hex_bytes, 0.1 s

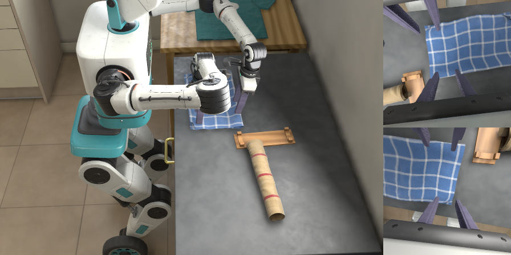R 10 1140 1167, -7 100 5, 6 5 -100, 50. L 157 1132 1212, -17 98 5, -5 -6 100, 50. Base. Camera 1962, -1 72 70, 100 1 0

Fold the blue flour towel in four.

8008008008008008009B37FA76D8108008008009BD800800800
